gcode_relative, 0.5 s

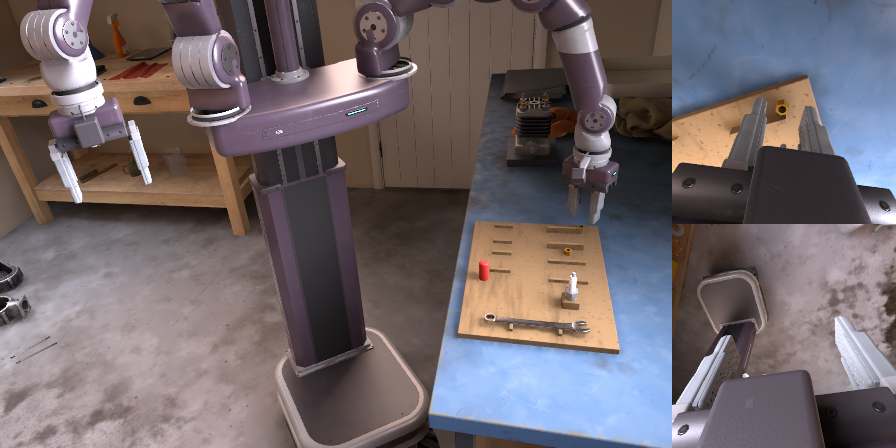R 302 -406 365, 0 0 -100, 0 -100 0, 94. L 378 473 52, 0 0 -100, 93 37 0, 34. Base. Camera 1156 -324 706, -82 26 -51, 37 92 -13

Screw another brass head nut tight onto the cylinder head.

T2 G91 G1 X-0.7 Y0.9 Z0.1
